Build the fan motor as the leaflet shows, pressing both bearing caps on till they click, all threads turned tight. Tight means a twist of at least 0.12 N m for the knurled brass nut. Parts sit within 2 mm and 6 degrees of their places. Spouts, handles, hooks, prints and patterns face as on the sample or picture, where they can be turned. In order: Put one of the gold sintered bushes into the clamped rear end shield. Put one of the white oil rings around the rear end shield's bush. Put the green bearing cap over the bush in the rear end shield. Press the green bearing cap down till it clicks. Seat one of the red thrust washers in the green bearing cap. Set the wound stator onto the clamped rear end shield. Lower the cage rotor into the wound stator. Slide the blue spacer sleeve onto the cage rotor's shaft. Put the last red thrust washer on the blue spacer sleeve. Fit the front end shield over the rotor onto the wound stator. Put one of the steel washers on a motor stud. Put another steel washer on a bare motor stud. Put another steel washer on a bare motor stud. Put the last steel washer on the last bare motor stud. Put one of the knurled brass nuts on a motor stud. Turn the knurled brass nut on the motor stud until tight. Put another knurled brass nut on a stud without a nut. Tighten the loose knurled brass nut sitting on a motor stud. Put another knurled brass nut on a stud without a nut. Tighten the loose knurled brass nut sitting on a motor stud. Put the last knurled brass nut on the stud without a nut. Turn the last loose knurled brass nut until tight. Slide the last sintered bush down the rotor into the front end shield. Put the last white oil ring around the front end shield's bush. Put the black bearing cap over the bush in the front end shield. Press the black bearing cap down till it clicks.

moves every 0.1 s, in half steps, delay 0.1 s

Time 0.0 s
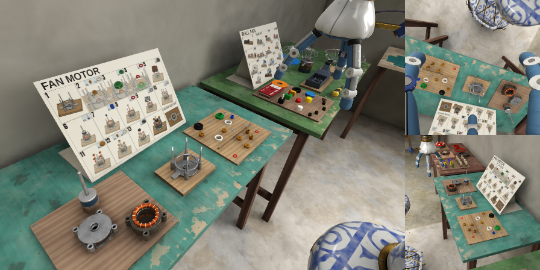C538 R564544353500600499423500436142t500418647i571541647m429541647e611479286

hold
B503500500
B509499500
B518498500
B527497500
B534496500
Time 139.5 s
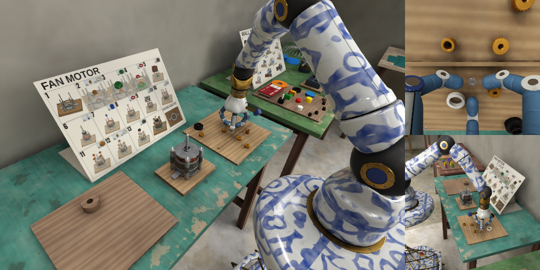C538 R541632429500600499406500466031t500477633i520512633m480512633e550512372

R500508500t500506498i496497497m504498497
R500508500t500501500i498499500m501499500
R500508500t500500499i496498499m504498499
R500508500t500504498i491495496m509495496
Rt500500501i501501501m500500501
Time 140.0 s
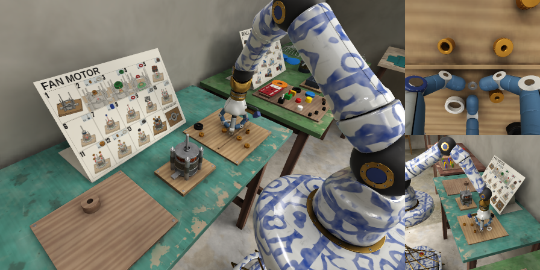C538 R540635429500600499406500466019t500481631i514508630m485508631e549514373

R500502500i503502502
R500500500t500497502m495503503
hold
Rt500502501i498499501m502499501
Rt500505501i496498501m504498501
Rt500505500
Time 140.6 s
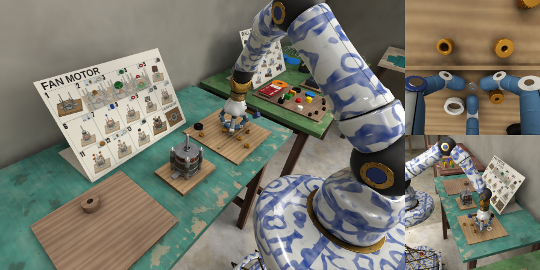C538 R540635429500600500406500466022t500481632i517510632m484510632e549514373

Rt500505500i496497500m504497500
Rt500502500i498498500m502499500
Rt500506496i490494493m510494493
Rt500513491i482490485m518490485
Rt500515489i480489482m520488482
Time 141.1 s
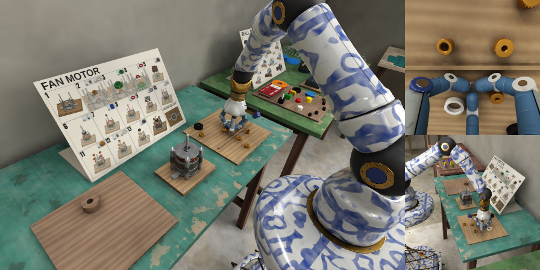C538 R540635429500600500406500466009t500487632i511506632m489506632e549514373

Rt500512492i484491487m516491487
Rt500509493i487493490m513492490
Rt500509494i488493491
Rt500508494m511493491
Ri489494492m511493492
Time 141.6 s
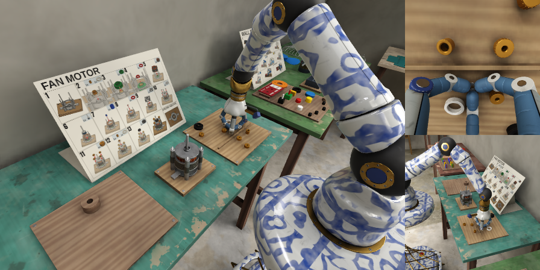C538 R540635429500600500406500466009t500488632i511506632m490506632e549514373

R500498500t500507495m510494492
R497486498i490495493e492494490
R493472493500502500500m510494493
R482460477500506500500
R468452463500508500500
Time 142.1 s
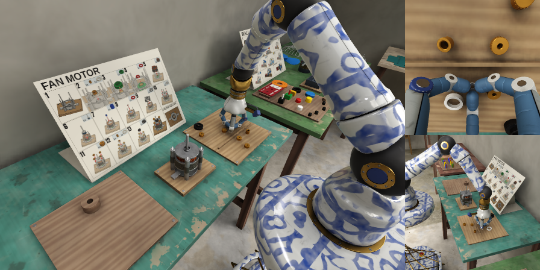C538 R539631428500600500406500467009t500488632i511506632m489506632e548510369

R452448449500510500500
R445446439498512499500
R439448433498514499500t500506496i491495494m509495493
R436452431498514499500
R436456431500514500500
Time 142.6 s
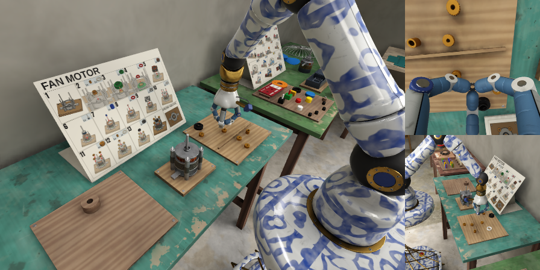C538 R525617413500600500403500477009t500488632i511506632m489506632e545500352

R437458429500516500500e488476438
R436460428497516500500e486482439
R435466430497514500500
R438474432500514500500
R440480436500514500500
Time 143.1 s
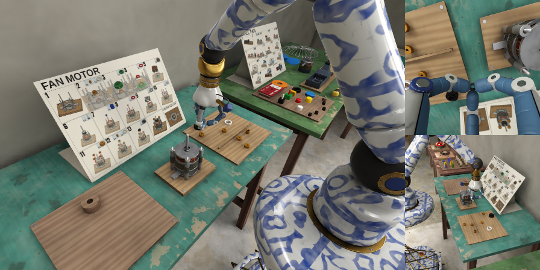C538 R508606394500600500400500491009t500488632i511506632m490506632e542495336

R450494446497512500500
R461506458497508500500
R476514476500504500500
R488518486500502500500
R496512495
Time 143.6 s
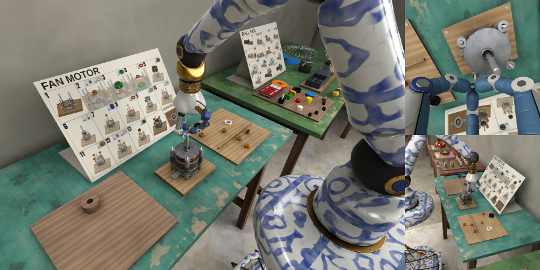C538 R497607382501600500400501500009t500488632i511506632m490506632e539496332

hold
hold
R502508501
R500514503
R499516502
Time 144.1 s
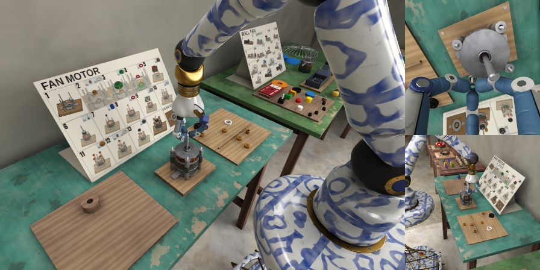C538 R497609382501600499400501500009t500488632i511506632m490506632e538497332

R500514500
R501514498
R500512500
R500508500
hold
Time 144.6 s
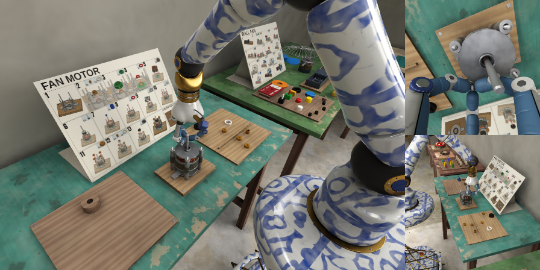C538 R497613382501600499400501500009t500488632i511506632m490506632e537498333

hold
hold
Rt500503498i496498497m504497497
Rt500500499i499500500m501500500
Rt500499500i501500500m499501500
Rt500498500i502501500m498501500
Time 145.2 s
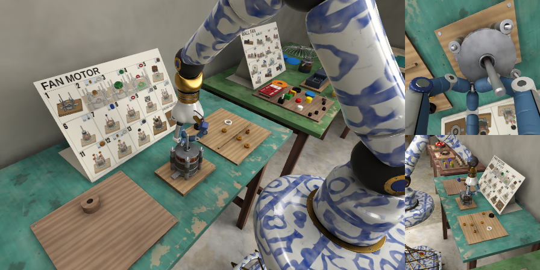C538 R497613382501600499400501500009t500487632i511506632m490506632e537498333

Rt500497500i503502500m497501500
Rt500495500i504503500m495502500
Rm496502500
hold
hold
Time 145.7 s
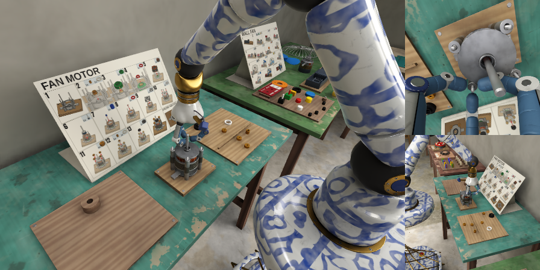C538 R497613382501600499400501500020t500482632i515509632m484509632e537498333

hold
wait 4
R500482500t500494500i505503500m495503500
R502466501i506503500
R504450501
R508444503500502500500e524480483
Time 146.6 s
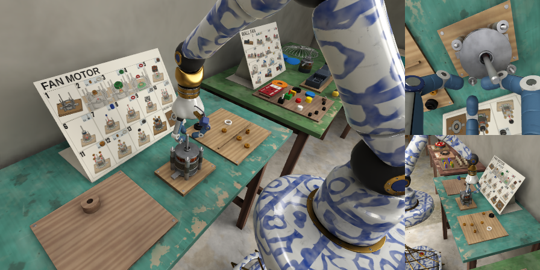C538 R497606382500600500400500500031t500476632i520512632m480511632e540495332

R521450508500506500500
R538466515500510500500
R562490526500516500500
R580508532500520500500
R587524532500522500500
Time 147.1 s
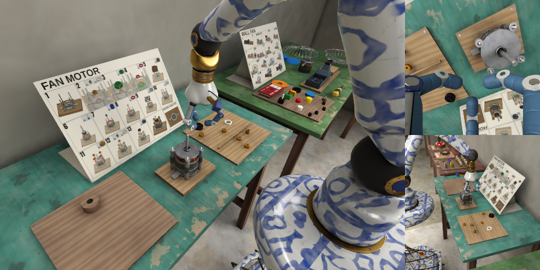C538 R508599386500600500400500509032t500476632i521512632m479512632e546491331

R589534533498524499500
R588540535498522499500
R586546534501522498500
R585550533501522498500e495514535
R580552532500520500500e492518543
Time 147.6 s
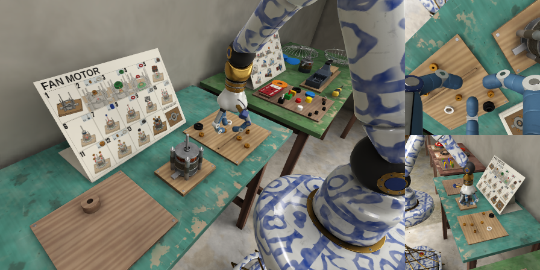C538 R534611396500600499405500532032t500476632i521512632m479512632e550492340

R574554530500518500500
R568552525501518498500
R554546521501514498500
R538542515500510500500
R525532510500506500500
